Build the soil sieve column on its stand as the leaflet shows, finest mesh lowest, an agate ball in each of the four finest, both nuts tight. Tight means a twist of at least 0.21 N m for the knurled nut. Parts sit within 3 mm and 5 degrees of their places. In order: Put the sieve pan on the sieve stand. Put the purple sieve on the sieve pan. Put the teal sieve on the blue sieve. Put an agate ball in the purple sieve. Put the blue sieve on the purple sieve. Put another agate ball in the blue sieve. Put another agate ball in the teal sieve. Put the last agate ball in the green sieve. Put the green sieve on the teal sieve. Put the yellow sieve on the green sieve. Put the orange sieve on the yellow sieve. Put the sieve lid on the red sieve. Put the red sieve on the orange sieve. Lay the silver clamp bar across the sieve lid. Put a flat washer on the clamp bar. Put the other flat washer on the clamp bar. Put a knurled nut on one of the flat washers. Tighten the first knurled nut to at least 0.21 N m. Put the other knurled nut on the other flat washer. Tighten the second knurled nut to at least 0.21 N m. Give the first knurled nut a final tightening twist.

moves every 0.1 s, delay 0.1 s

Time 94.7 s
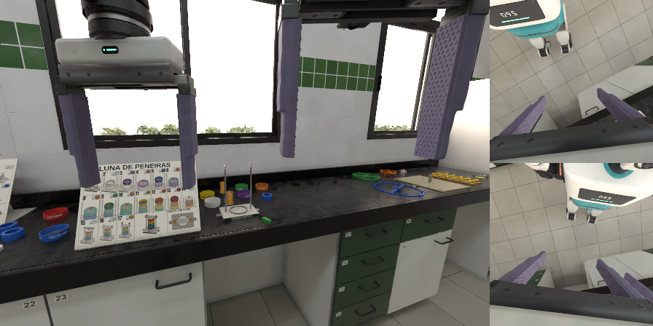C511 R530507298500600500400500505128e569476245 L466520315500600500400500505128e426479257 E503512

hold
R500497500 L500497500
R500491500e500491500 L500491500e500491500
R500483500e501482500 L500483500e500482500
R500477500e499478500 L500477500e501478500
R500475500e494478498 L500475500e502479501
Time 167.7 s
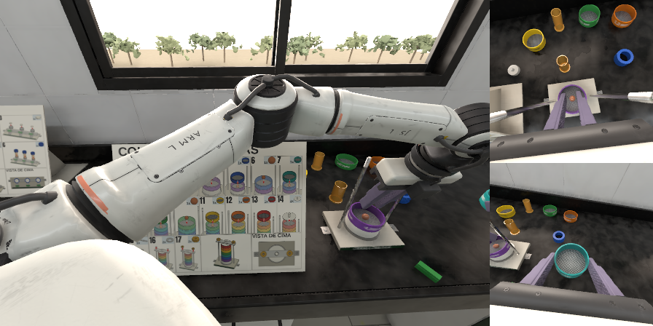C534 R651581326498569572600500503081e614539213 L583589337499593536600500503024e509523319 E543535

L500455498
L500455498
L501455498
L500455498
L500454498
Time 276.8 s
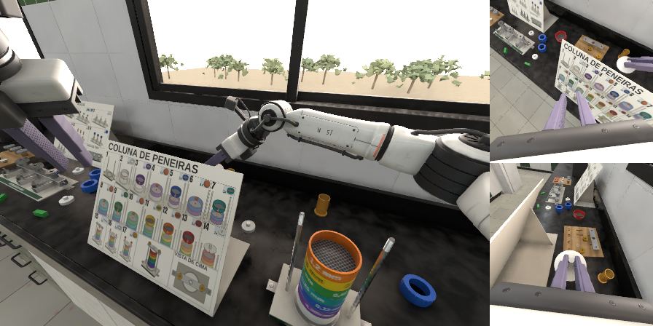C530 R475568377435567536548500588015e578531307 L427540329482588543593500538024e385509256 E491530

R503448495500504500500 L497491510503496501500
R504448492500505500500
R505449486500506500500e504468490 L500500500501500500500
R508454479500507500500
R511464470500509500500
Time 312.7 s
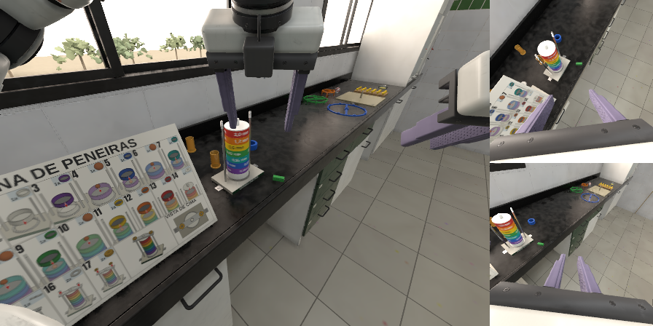C534 R573536320518567572597500476030e617501222 L510536335507590543599500485089e434495314 E525534

B461499535
B469499528
R502501500 L502501501 B477500520
B486500511
B497500506
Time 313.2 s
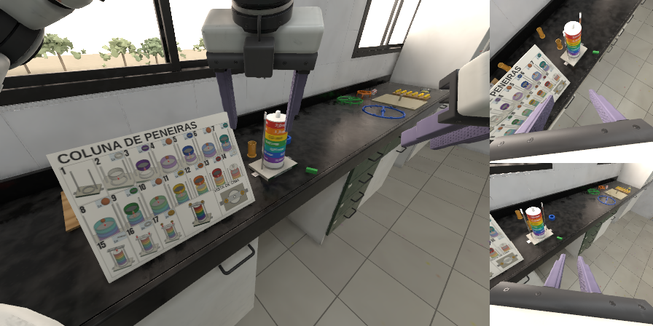C534 R573536320518567572597500476030e617502222 L510536335507590543599500485089e434495314 E525534

B512500513
B528501529
R500502504 B541502545
L499502504 B550502555
R499501502 B554503559
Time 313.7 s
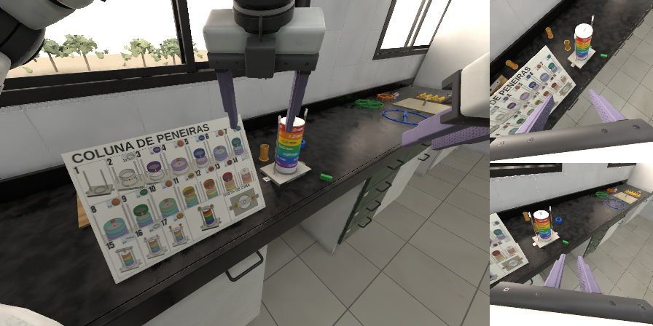C534 R573536319517567572597500476030e617502222 L510536335506590543599500485089e434495314 E525534

B550503556
B541502546
B527501530
L500498497 B511500513
R501498496 L501498496
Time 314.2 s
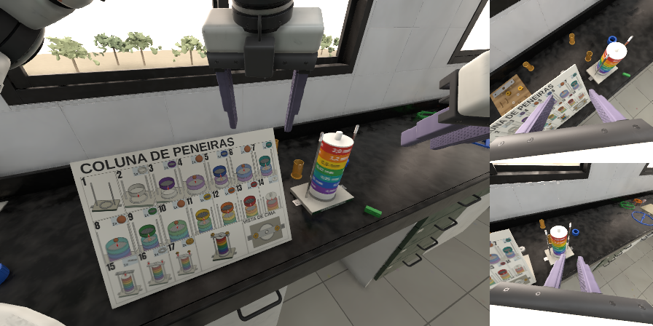C534 R573536319518567572597500476030e617501221 L510536335506590543599500485089e433495313 E525534

hold
R500499499
hold
hold
hold
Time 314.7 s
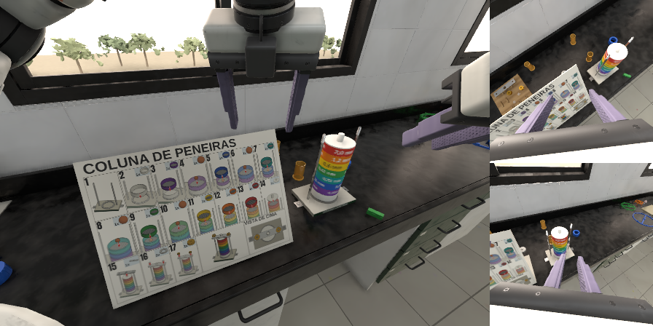C534 R573536319518567572597500476030e617502221 L510536335506590543599500485089e434495313 E525534

hold
L500500501
hold
L499500501
L493500508500502500500
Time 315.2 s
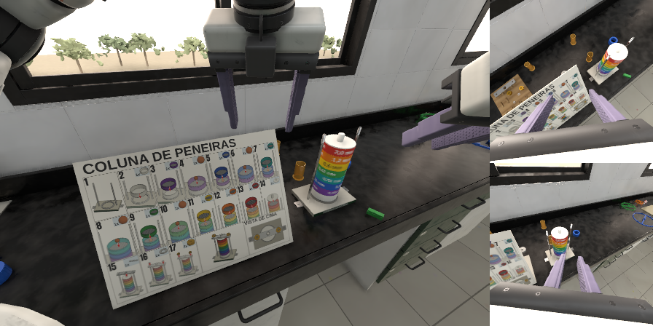C534 R573536319518567572597500476030e617502221 L510536335506590543599500485089e434495313 E525534

L485500517499505500496
L476501527499507500500
L470503535499509500496
L467504537498510501500
L465505537498510501496
